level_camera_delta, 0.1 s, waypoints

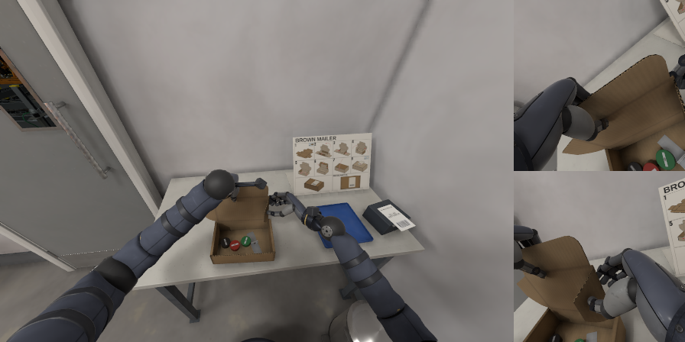R 48 508 409, -87 47 14, 4 -22 97, 30, tips 14 24 124, 21 70 125, 4 68 125, -12 68 122, -28 70 109. L -82 469 422, -1 99 11, 6 11 -99, 0, tips 15 -37 124, 21 -49 124, 5 -49 125, -12 -50 122, -27 -51 110. Base. Camera 1456, 0 64 77, 100 0 0

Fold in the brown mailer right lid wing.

R490500500500501500495t501503501i500501500m500495500r500495500l500495500 L499501501501501500500t506470486i499512494m500508495r501505498l502503499 B500500500
